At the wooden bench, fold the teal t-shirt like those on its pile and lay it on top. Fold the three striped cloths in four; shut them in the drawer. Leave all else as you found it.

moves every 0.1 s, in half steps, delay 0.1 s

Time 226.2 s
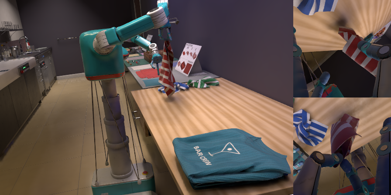C516 R527539693500600500406500465000t500492620i583500619m500504618r425500622e515503623 L517595752515558420598500518069t500541623i593500611m500459623r404500609e458534838

R503494504500488500500e497490505 L498498499497498501500t500499500m500502500
R504490505500482500500 L499498497496498500500m500501500
R506488506501476498500 L499498497496498498500
R508490506501474498500 L500500496496498498500t500495499i502500498m500507499r501500501
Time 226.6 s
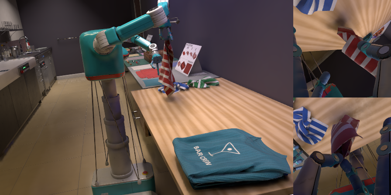C516 R528538693500600500409500458000t500492620i583500619m500504618r425500622e514502624 L517595751515556419598500519068t500541623i593500611m500460623r404500609e458535838

R508490506500474500500e497490510 L500500496494496499500t500499500i503500497m500501500r500500499
R508488506500472500500e497488510 L500500496494496499500t500495499i503500498m500506499r501500501
R505488507501472498500 L500500496494498499500t500499500i504500496m500501500r500500499
R505488507501472498500 L501500494495498497500i503500497m500499500r498500498
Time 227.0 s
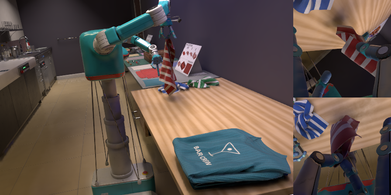C516 R530536695500600500420500440000t500492620i583500619m500505618r425500622e514501626 L517596751518553417598500521062t500538623i593500612m500463623r405500610e457538838

R508490506500472500500e498494512 L499500493495498497500i502500498m500499501
R508490506500472500500e496490512 L498498495494498499500r497500497
R505488507501472498500 L498498495494496499500m500501500r498500498
R505488507501474498500 L500498496496496500500t500496500i499500501m500507499r499500499
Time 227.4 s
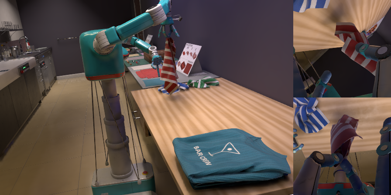C516 R532535696500600500433500426000t500492620i583500619m500505618r425500622e513500628 L517596749520549415597500522061t500537623i596500609m500463623r406500611e456541838

R506490506498474499500e498492512 L498500495496498500500t500498500i501500500m500502500r498500498
R506490506498472499500e496490512 L501500494495498497500t500496499i500500501m500506499
R505490507500472500500 L501498494495496497500t500499500i500500499m500500501r497500497
R505490507500472500500 L499498493494496499500m500499500
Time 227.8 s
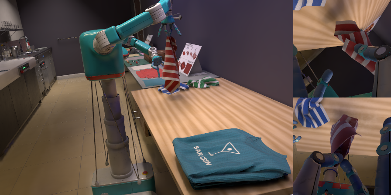C516 R534533698500600500449500414000t500492620i583500619m500505618r425500622e513498631 L518596748522546414597500524055t500535623i596500608m500467623r407500611e456543838

R506488506501472498500e497490510 L497496492494498499500i501500499
R506490506501472498500e494482508 L498498495i501500500
R505490507500474500500e494488511 L499498493496498498500i501500500
R505490507500474500500 L499498493496498498500
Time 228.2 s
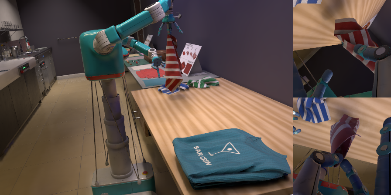C516 R535531699500600500469500405000t500492620i583500619m500504618r425500622e512496633 L518596747524542412596500526054t500534623i596500608m500466623r407500611e455545838

R505490507501472498500 L499498493496498498500
R506488506501472498500 L499498493496498500500
R504488505500472500500 L497496492496498500500m500501500
R503490506500472500500 L497496492496498498500t500496499i499500501m500506499r498500498
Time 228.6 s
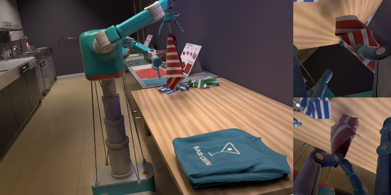C516 R537530701500600500492500400000t500492620i583500619m500504618r425500622e512496635 L518597745526539412596500528055t500534623i597500608m500466623r407500611e455548837

R504492509500472500500 L498498490496498498500t500500501m500500501r497500497
R505490507500474500500e494492511 L498498490496498498500t500496499m500505499r497500497
R504490505501474498500e492482507 L499498493496498498500t500501500m500499500
R503490506501472498500 L497498492496498498500i500500499m500499500r495500495
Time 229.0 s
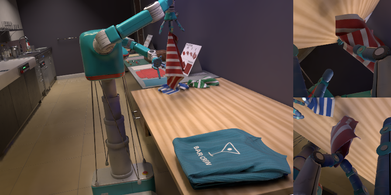C516 R538528703500600500510500401000t500492620i583500619m500504618r425500622e511495638 L518597743527537411596500529051t500532623i596500609m500468623r408500612e454550837

R503490506500472500500 L498498490496498500500t500501501m500498501
R505490507500472500500 L498496490496500500500i501500499
R505490507501474498500 L497498492496500498500i503500497r497500497
R503492506500476500500 L497498492496498498500i503500497r497500497
